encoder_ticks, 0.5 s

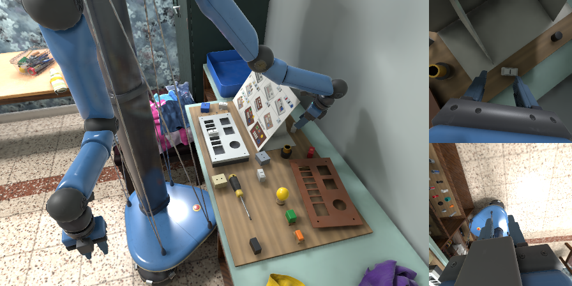R joints 43 -9 112 0 -104 -13, 299 -420 931, 0 0 -100, -50 -86 0, 33. L joints 36 33 45 -10 -101 -26, 414 505 889, -42 -9 -90, -18 98 -2, 57. Torso joints 816. Base. Camera 775 -460 1681, -48 53 -69, 74 67 0
2539,1951,3324,2050,868,1900,33,2457,2421,2558,1933,896,1756,57,816,0,0,2048

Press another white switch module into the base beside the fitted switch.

2538,1951,3324,2049,868,1901,33,2504,2407,2548,1935,941,1779,57,816,0,0,2048
